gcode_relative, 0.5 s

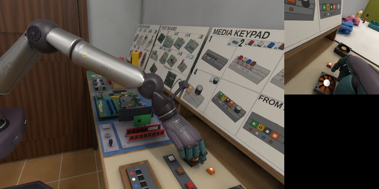R 699 -358 26, 33 7 -94, 24 -97 1, 42, tips 15 8 125, 15 86 125, 6 43 74, -10 40 66, -21 39 60. Base. Camera 404 -673 372, 34 86 -38, 94 -34 6

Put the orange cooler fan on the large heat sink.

G91 G1 X2.6 Y0.1 Z-8.1 A-0.1 B0.1 C-0.1 S41.4
